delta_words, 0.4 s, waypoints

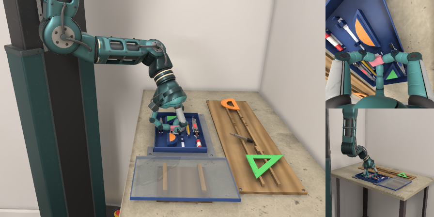R 40 423 780, 13 99 2, -51 5 86, 20, tips 0 -21 137, 14 8 135, -16 9 137. Base. Camera 427, 1 41 91, 100 -2 0

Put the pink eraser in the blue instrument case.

R down 3 tipaway 0 close 15t500508494i501498502m508491493
